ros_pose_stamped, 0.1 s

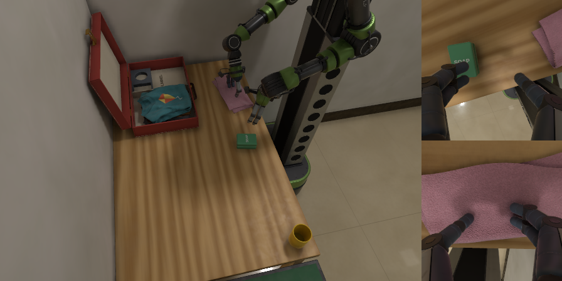R 243 -77 24, 0 0 -100, 13 -99 0, 55, tips 0 -36 145, 12 35 146, -12 36 146. L 230 178 115, 25 -2 -97, -43 -90 -9, 70, tips 0 44 146, 12 -43 147, -12 -43 147. Base. Camera 591 953 1050, -13 -58 -80, -98 21 1
right_pose: {position: {x: 0.2431, y: -0.0766, z: 0.0237}, orientation: {x: 0.998, y: 0.063, z: -0.001, w: 0.000}}
right_gripper: {position: 0.0549}
right_thumb: {thumb_x: 0.0000, thumb_y: -0.0364, thumb_z: 0.1452}
right_index: {index_x: 0.0115, index_y: 0.0353, index_z: 0.1464}
right_middle: {middle_x: -0.0115, middle_y: 0.0358, middle_z: 0.1464}
left_pose: {position: {x: 0.2299, y: 0.1779, z: 0.1155}, orientation: {x: -0.966, y: 0.227, z: -0.124, w: 0.019}}
left_gripper: {position: 0.0697}
left_thumb: {thumb_x: 0.0000, thumb_y: 0.0442, thumb_z: 0.1457}
left_index: {index_x: 0.0115, index_y: -0.0426, index_z: 0.1467}
left_middle: {middle_x: -0.0115, middle_y: -0.0427, middle_z: 0.1466}
base: {forward: 0.0000, left: 0.0000, turn_left: 0.000}

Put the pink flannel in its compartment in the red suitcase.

right_pose: {position: {x: 0.2430, y: -0.0765, z: 0.0200}, orientation: {x: 0.998, y: 0.064, z: -0.001, w: 0.000}}
right_gripper: {position: 0.0561}
right_thumb: {thumb_x: 0.0000, thumb_y: -0.0374, thumb_z: 0.1452}
right_index: {index_x: 0.0115, index_y: 0.0363, index_z: 0.1464}
right_middle: {middle_x: -0.0115, middle_y: 0.0359, middle_z: 0.1464}
left_pose: {position: {x: 0.2298, y: 0.1778, z: 0.1155}, orientation: {x: -0.966, y: 0.227, z: -0.124, w: 0.019}}
left_gripper: {position: 0.0699}
left_thumb: {thumb_x: 0.0000, thumb_y: 0.0444, thumb_z: 0.1458}
left_index: {index_x: 0.0115, index_y: -0.0423, index_z: 0.1467}
left_middle: {middle_x: -0.0115, middle_y: -0.0430, middle_z: 0.1466}
base: {forward: 0.0000, left: -0.0002, turn_left: 0.000}
